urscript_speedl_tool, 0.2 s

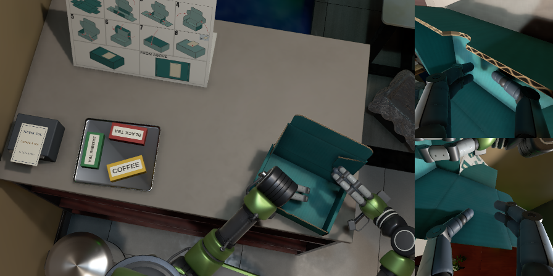R 346 1206 275, -70 -9 71, -18 -94 -30, 36, tips 0 -27 146, 12 26 146, -12 26 147. L 252 1335 252, 60 80 2, -76 57 32, 31, tips 0 23 144, 12 -26 147, -12 -26 147. Base. Camera 1365, 0 96 29, 100 0 0

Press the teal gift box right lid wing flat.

speedl(in_tool([0.026, 0.020, -0.050, 0.00, -0.01, 0.19]), a=5) # right
rq_move(181) # right
set_thumb([0.000, 0.000, 0.000]) # right
set_index([0.000, 0.000, 0.000]) # right
set_middle([0.000, 0.000, 0.000]) # right
speedl(in_tool([0.000, 0.000, 0.000, 0.00, 0.00, 0.00]), a=5) # left
rq_move(116) # left
set_thumb([0.000, 0.000, 0.000]) # left
set_index([0.000, 0.000, 0.000]) # left
set_middle([0.000, 0.000, 0.000]) # left
set_base([0.000, 0.000, 0.00])
